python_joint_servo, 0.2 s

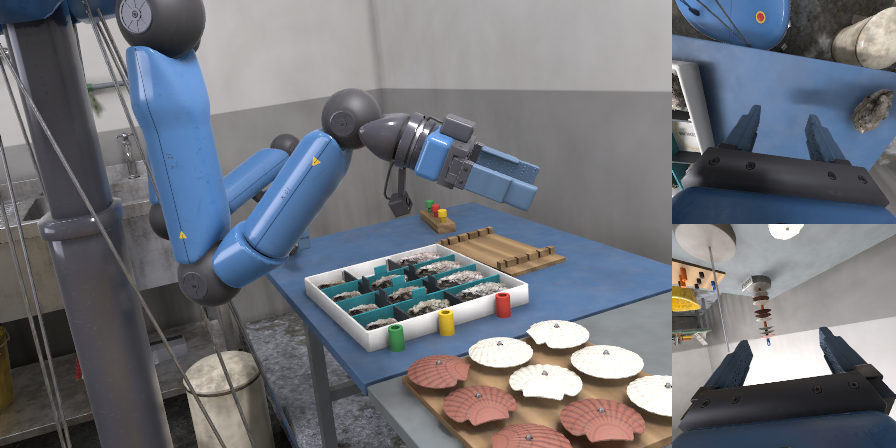R joints 32 -6 142 1 -72 0, 459 -453 327, 77 -47 -43, 52 85 0, 94. L joints 29 -18 128 0 -111 -24, 286 328 80, 0 -1 -100, -9 100 -1, 63. Torso joints 697. Base. Camera 105 -1099 501, 18 95 -26, 97 -22 -13
right.servo_j([0.565, -0.102, 2.487, 0.013, -1.255, -0.008])
right.gripper.move(0.094)
left.servo_j([0.506, -0.306, 2.242, 0.008, -1.940, -0.412])
left.gripper.move(0.063)
torso.move(0.697)
base.move(0.000, 0.000, 0.000)

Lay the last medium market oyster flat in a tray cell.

right.servo_j([0.565, -0.102, 2.489, 0.013, -1.255, -0.007])
left.servo_j([0.736, -0.238, 2.179, -0.004, -1.942, -0.654])
